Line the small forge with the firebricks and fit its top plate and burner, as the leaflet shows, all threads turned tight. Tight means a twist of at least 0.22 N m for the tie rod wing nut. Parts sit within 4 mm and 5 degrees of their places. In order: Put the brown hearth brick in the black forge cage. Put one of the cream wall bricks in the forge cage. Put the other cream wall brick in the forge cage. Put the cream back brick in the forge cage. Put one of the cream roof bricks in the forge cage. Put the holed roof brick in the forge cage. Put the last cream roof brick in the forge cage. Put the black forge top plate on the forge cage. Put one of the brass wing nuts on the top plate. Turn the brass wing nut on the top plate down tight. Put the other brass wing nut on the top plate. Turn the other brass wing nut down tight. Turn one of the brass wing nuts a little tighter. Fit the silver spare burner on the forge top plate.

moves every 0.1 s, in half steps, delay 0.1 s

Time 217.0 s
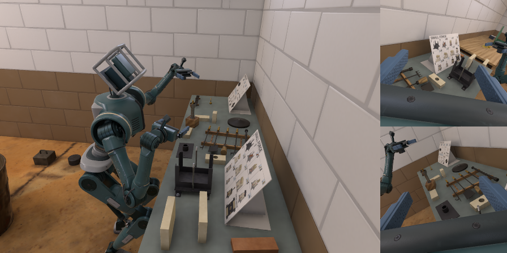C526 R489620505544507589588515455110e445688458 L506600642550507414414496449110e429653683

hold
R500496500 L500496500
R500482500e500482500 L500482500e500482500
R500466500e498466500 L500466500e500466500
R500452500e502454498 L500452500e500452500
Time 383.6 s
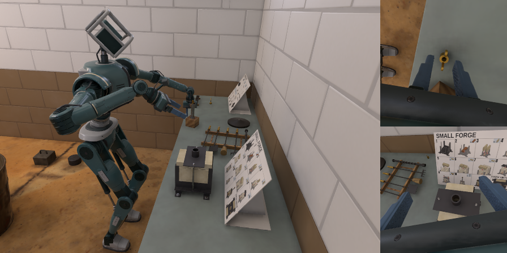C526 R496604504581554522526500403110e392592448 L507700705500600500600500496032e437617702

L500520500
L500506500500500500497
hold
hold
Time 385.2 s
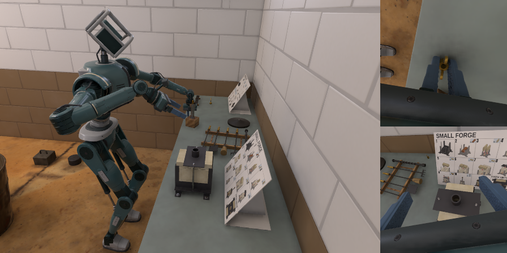C526 R496604504581554522526500403110e392592448 L507705705501600499600499497015e438619701

L499458502
L500454500
L500462500
L500474500
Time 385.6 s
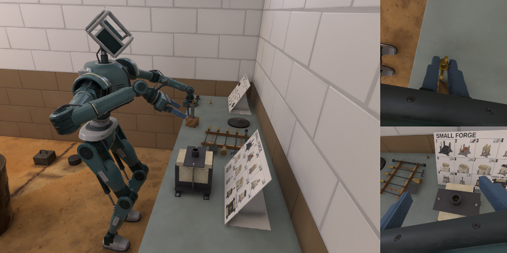C526 R496604504581554522526500403110e392592448 L507696706501600499600499497015e436615703

L500486500
L500494500
hold
hold
L501466498
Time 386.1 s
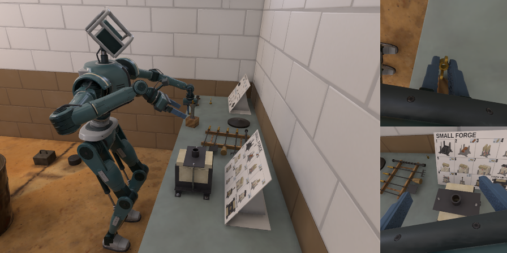C526 R496604504581554522526500403110e392592448 L507693706501600499600499497015e435614704

L502428496
L500394496
L499380493
L501370494
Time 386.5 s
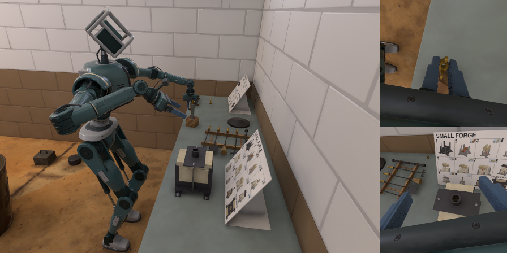C526 R496604504581554522526500403110e392592448 L507680705501600499600499497015e433609707

L501370492499502502500
L502380477509512500500
L504398456521526496500
L508432433536542492500
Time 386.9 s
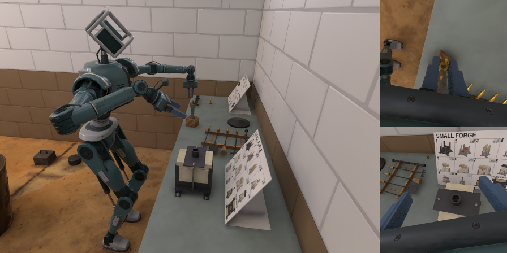C526 R496604504581554522526500403110e392592448 L507653702502600501600499493015e432601709

L512464415547554488500
L515480404552560482500
L516482402550562476500
L517482398546562470500
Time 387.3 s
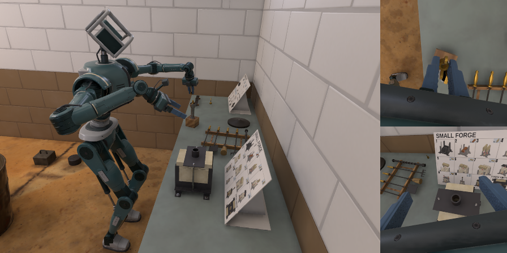C526 R496604504581555522526500403110e392592448 L509643686517594530591498458015e436601707

L520480397543562467500e524510485
L519482403535556465500
L517482413528550467500
L510488434520538474500
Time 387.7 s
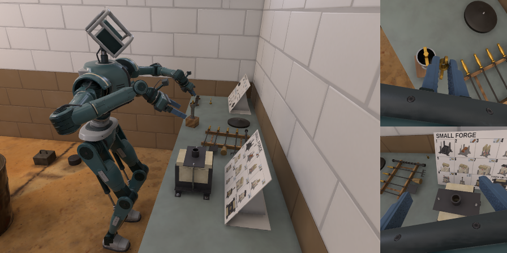C526 R496604503581554522526500403110e392592448 L513639665553574542563499422015e441604704

L506492457514524482500
L505496480506512492500
hold
hold
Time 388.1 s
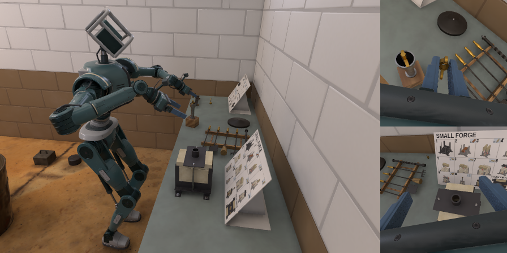C526 R496604504581554522526500403110e392592448 L514637655571561537546500411015e443606702

L500500500
hold
B500501496
B500503488
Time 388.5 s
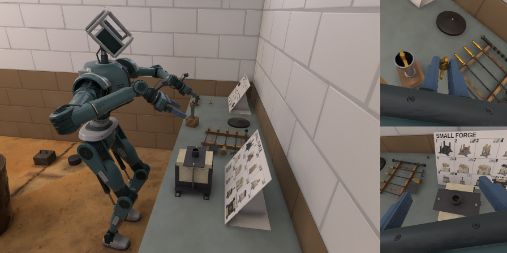C526 R496604503581554522526500403110e392592448 L515637655571561536546500411015e443606702

B501506479
B502508470
B502510462
B502512454
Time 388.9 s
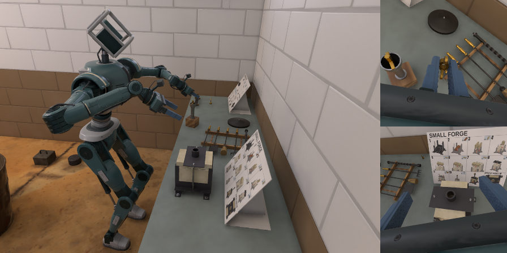C526 R491604498582554516519500402110e385592449 L520637648573561531539500408015e450606701

B502514447
B503515441
B503516435
L500500500 B504518429
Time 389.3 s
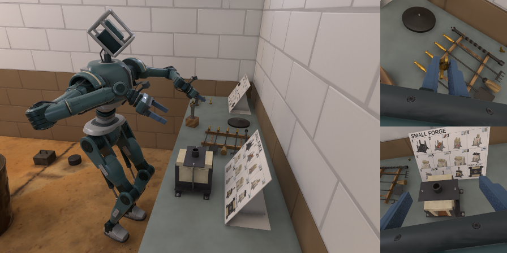C526 R477604488584554502503500400110e366592456 L530637630577561519524500403015e469606694

B504520424
B504520421
B504521419
B505521417
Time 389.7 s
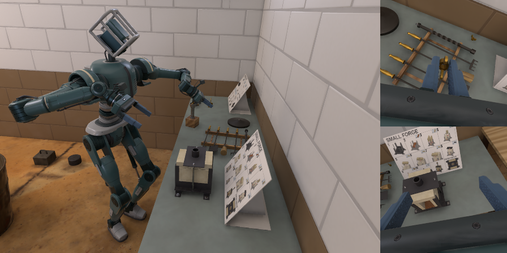C526 R456604476582554484480500402110e341592470 L540637604579561501502500400015e494606680

B505522415
B505521415
B505521416
B504521419
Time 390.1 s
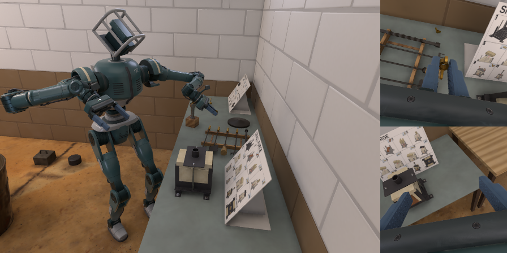C526 R431604470576554464457500410110e318592492 L544637572577561482477500403015e518606658

B504520421
B504519425
B504518429
B503517435
